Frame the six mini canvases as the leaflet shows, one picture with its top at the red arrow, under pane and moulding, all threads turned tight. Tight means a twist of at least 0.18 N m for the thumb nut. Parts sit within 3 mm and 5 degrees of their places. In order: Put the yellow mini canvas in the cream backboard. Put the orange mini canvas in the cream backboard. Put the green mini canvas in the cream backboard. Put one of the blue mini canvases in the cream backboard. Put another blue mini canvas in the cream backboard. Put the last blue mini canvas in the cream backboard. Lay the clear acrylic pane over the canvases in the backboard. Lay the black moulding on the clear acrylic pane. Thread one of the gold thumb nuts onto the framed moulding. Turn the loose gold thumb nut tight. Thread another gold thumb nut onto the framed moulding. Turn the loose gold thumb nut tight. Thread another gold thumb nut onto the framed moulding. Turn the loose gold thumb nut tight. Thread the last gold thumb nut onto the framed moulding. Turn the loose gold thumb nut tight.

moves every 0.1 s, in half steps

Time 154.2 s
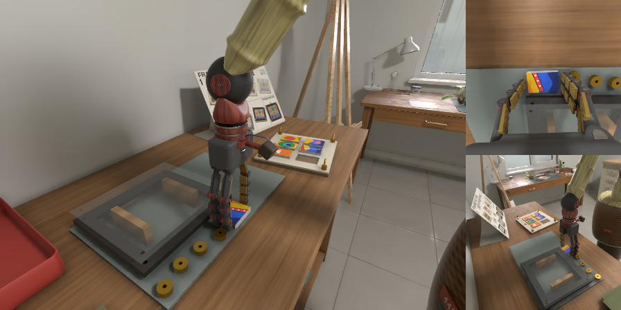C527 R500587357500600500447500415077e564439331

hold
hold
hold
hold
R502494501500500500495
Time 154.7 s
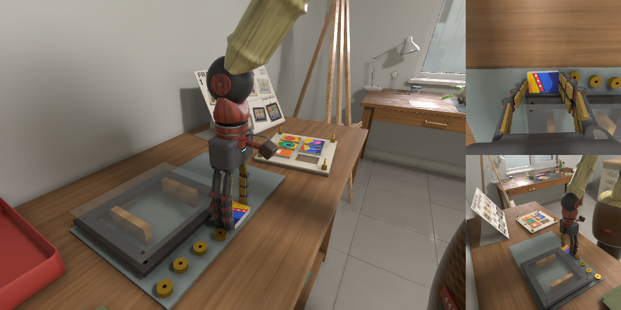C527 R500587357500600500447500415069e564439331

R502478501
R502458501
R504436501
R507422504500498500500
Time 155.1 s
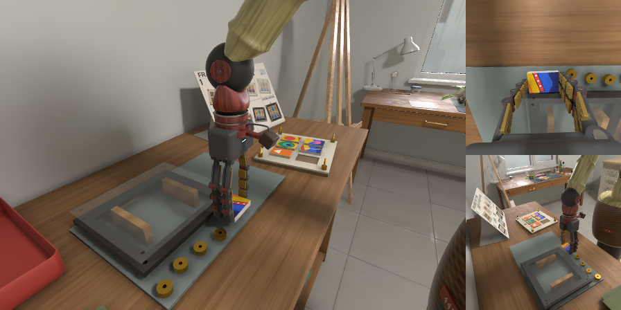C527 R500580357500600500447500415069e567435329

R518418517500488500500
R531428536500474500500
R557454562498456499500
R575478585498442499500
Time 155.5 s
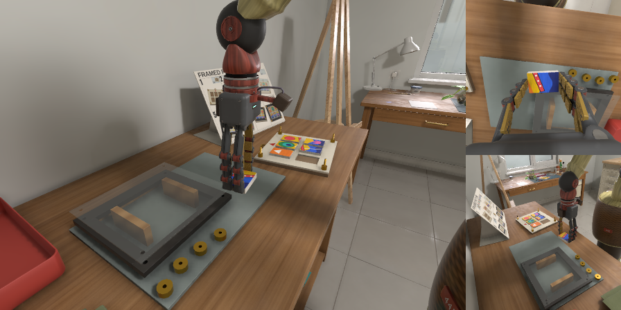C527 R506566364500600500463500407069e576427330

R589494597498434499500
R590496599500430500500
R593498599503430499500
R591498598503430499500
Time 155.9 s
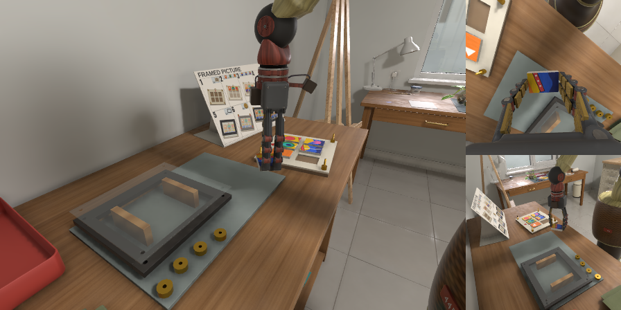C527 R524566384499600499510499401069e585425338

R591498598503430499500
R591498598501428498500
R590498599501428498500
R590498599503430499500
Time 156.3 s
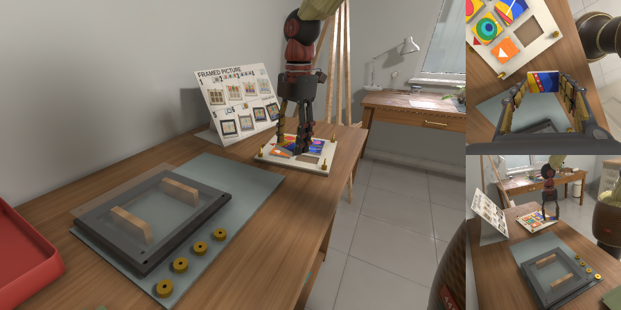C527 R542566404499600499557499418069e593425348

R589498597503432499500
R583502588503436499500
R563526564503450499500
R538550540503468499500
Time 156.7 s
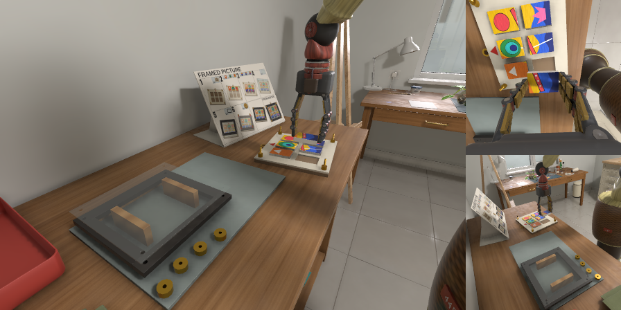C527 R558567422499600499586501450069e600428357

R519562515
R505554503
R501536498503500499500
R501520498
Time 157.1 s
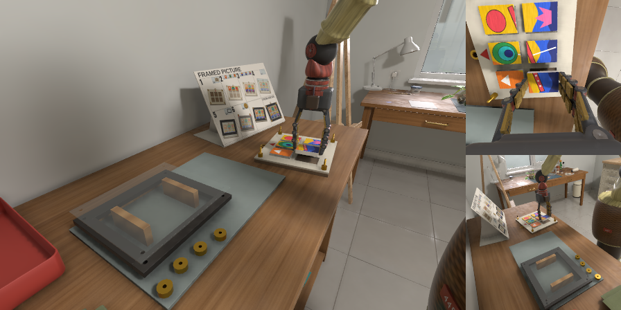C527 R560579424500600500589500455069e598434363

R502512497
R502510497
R501506498
hold
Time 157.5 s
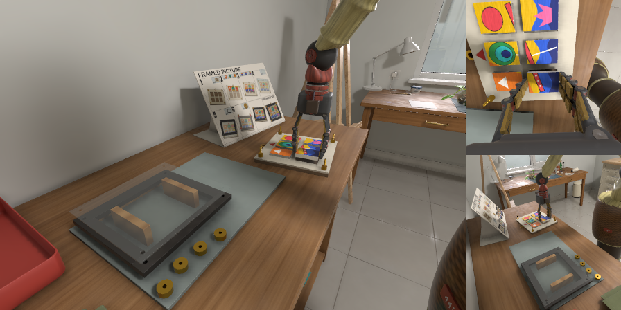C527 R560582424500600500589500455069e597435364

hold
hold
R502502497
R502510497
R502514497
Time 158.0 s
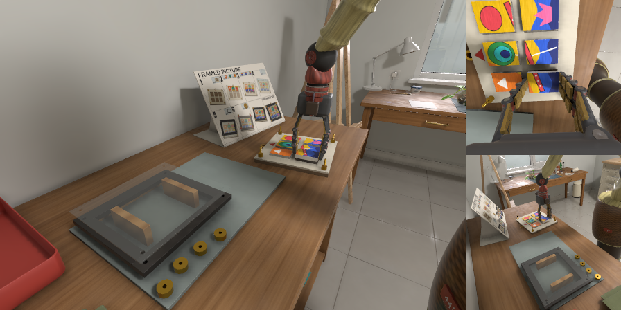C527 R560583424500600500589500455069e597436364

R501510498
R501508498
R501506498
hold
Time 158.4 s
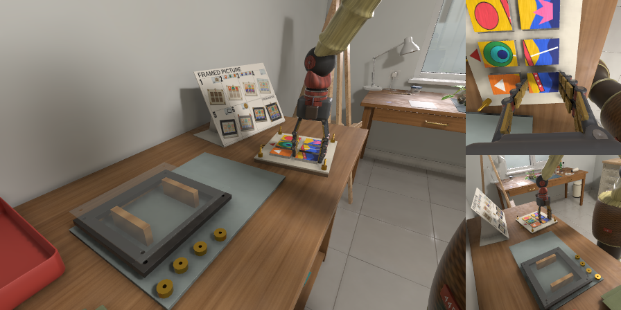C527 R560586424500600500589500455069e596438365

hold
R501500498498500499510
R501500498498500499504
hold
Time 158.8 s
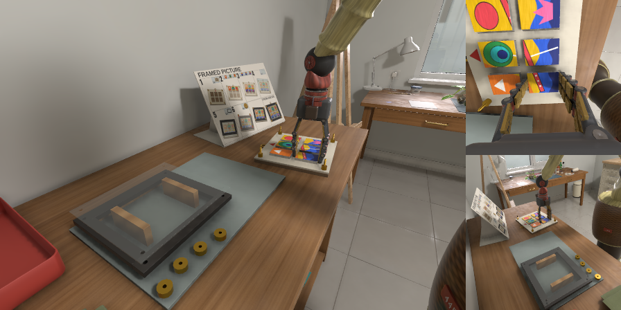C527 R560586424500600500589500455069e596438366

hold
R502500497500500500500
hold
R502486497
